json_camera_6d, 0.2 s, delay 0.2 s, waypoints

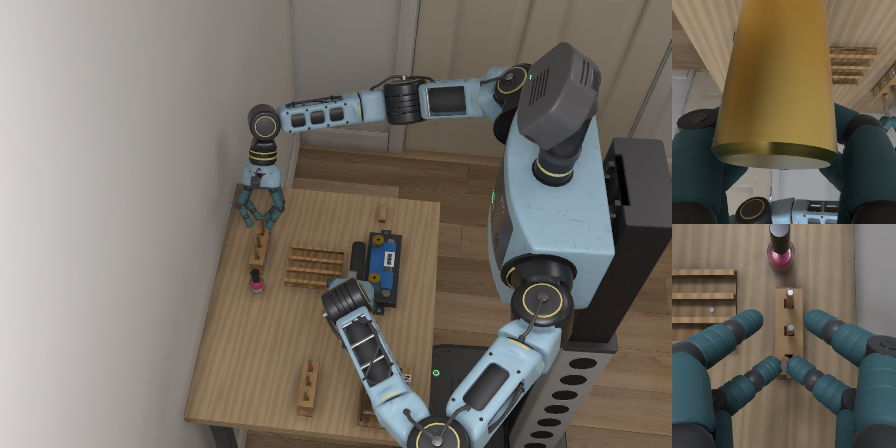R -166 -10 1827, -6 92 37, -99 -9 6, 27, tips 19 -22 131, 19 21 131, -19 9 128, -19 -9 128. L 35 136 1610, 8 2 100, -99 -9 8, 0, tips 19 3 128, 19 -6 128, -19 -17 131, -19 17 131. Base. Camera 1606, 0 -57 -82
{"right": {"position": [-0.166, -0.010, 1.827], "rotation": [-0.092, 0.369, -0.925, -0.994, -0.093, 0.062], "gripper": 0.027, "thumb": [0.019, -0.022, 0.131], "index": [0.019, 0.021, 0.131], "middle": [-0.019, 0.009, 0.128], "ring": [-0.019, -0.009, 0.128]}, "left": {"position": [0.035, 0.136, 1.610], "rotation": [-0.087, 0.996, -0.009, -0.993, -0.086, 0.080], "gripper": 0.000, "thumb": [0.019, 0.003, 0.128], "index": [0.019, -0.006, 0.128], "middle": [-0.019, -0.017, 0.131], "ring": [-0.019, 0.017, 0.131]}, "base": [0.000, 0.000, 0.000]}

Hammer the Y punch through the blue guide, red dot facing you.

{"right": {"position": [-0.118, -0.010, 1.804], "rotation": [-0.097, 0.360, -0.928, -0.993, -0.100, 0.065], "gripper": 0.028, "thumb": [0.019, -0.022, 0.132], "index": [0.019, 0.021, 0.131], "middle": [-0.019, -0.005, 0.121], "ring": [-0.019, 0.004, 0.121]}, "left": {"position": [0.035, 0.135, 1.610], "rotation": [-0.085, 0.996, -0.006, -0.993, -0.084, 0.081], "gripper": 0.000, "thumb": [0.019, -0.017, 0.115], "index": [0.019, 0.024, 0.105], "middle": [-0.019, 0.022, 0.105], "ring": [-0.019, -0.022, 0.106]}, "base": [0.000, 0.000, 0.000]}
